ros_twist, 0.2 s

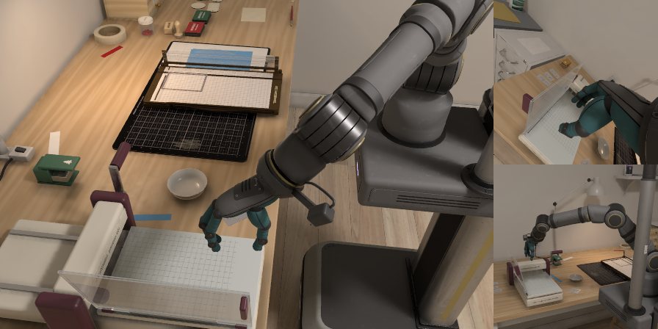R 387 462 267, 1 8 -100, 100 8 2, 44, tips 13 11 104, 18 68 106, 3 68 105. Camera 326 838 770, 9 -73 -68, -99 -13 0

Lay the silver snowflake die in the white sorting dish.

twist: {linear: {x: 0.042, y: -0.195, z: -0.105}, angular: {x: 0.00, y: 0.03, z: -0.69}}
gripper: {position: 0.048}
thumb: {thumb_x: 0.000, thumb_y: 0.000, thumb_z: 0.000}
index: {index_x: 0.000, index_y: 0.007, index_z: 0.000}
middle: {middle_x: 0.005, middle_y: 0.007, middle_z: 0.000}
